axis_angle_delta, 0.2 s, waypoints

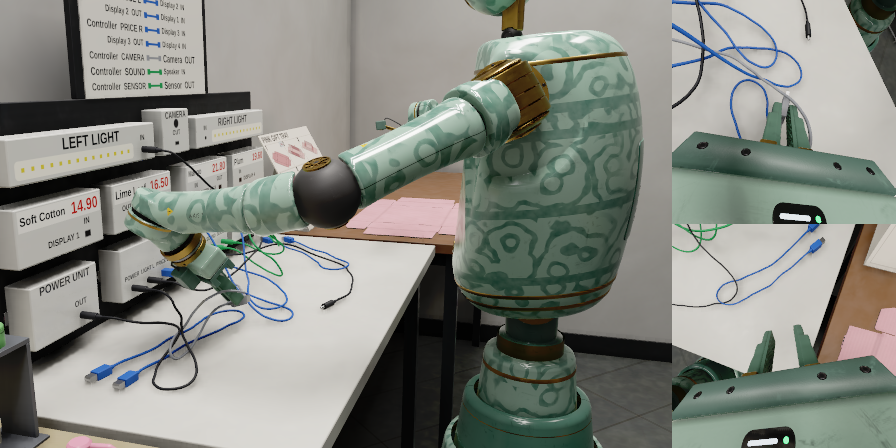R 373 -348 155, 46 25 -85, 50 -87 1, 28. L 495 281 64, -32 -56 -76, -86 51 -1, 9. Base. Camera 36 1252 425, 27 -94 -22, -96 -27 0

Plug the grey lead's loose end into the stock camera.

right position: 0.0 0.0 0.0
left position: 1.0 1.4 1.3; rotation: 0.27 -0.64 0.72 0.7; gripper: 0.0
base: 0.0 0.0 0.0
